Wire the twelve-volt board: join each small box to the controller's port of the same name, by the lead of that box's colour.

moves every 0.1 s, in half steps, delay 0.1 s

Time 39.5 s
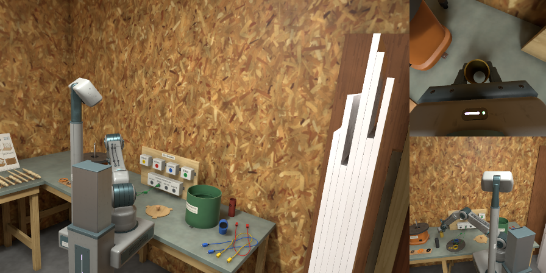C512 R356707775497574567600500504041e379611665

R501516498
hold
R500500500
hold
hold
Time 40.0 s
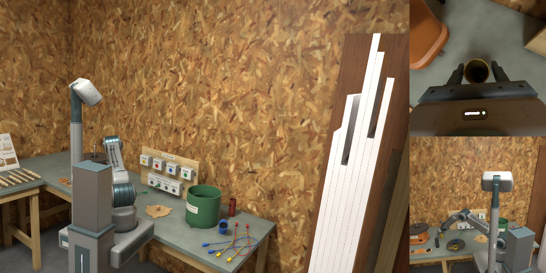C512 R356710775497574567600500504063e377614666

hold
R502482484
R502460464
R502432440
R511422428500502500500
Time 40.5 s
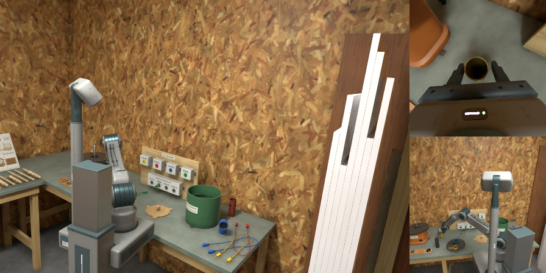C512 R356707772497574567600500504063e377610663

R540432430497516500500
R571452441494532501485
R588478455492550501500
R589496467489562502473
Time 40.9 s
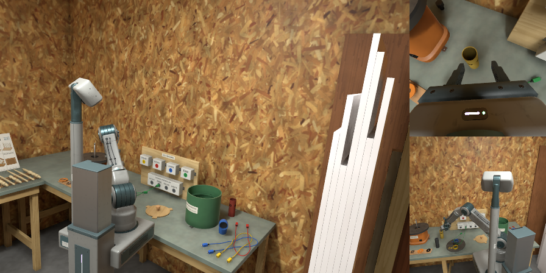C512 R365693757506576565600500490048e375594649

R583510472488570503500e492508504
R578516476489572504500
R575522476491572506500
R568526476490570507500
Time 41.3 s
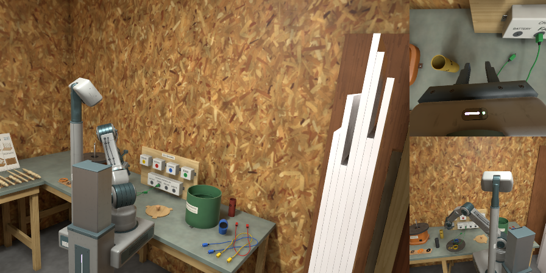C512 R382694752532580550584500445034e373597651

R566532474491568508500
R568536476493568510500
R568546478494564508500
R565550483494556508500
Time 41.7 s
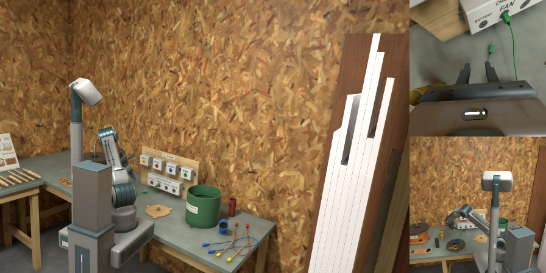C512 R394700747545584529554500416034e374602656

R556550489496536505500
R541542495500516503500
R520526497500504500500
hold
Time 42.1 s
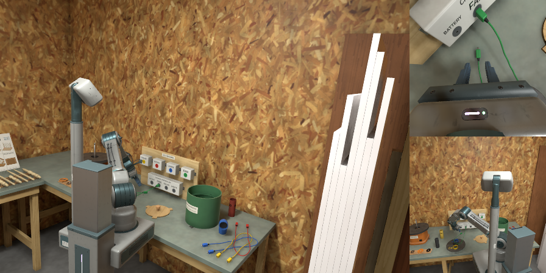C512 R405710745548587514528500404034e377609663

hold
hold
hold
R509512504500500500497
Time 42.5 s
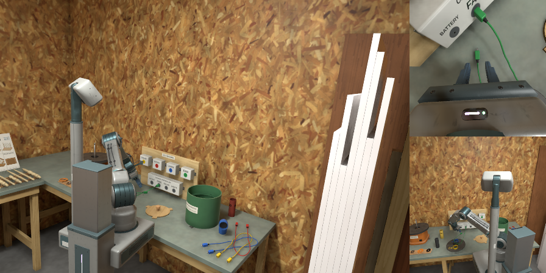C512 R406711745548587514528500404034e377610663

R518526506500502500495
R527540507
R528544509500502500500
R527542507
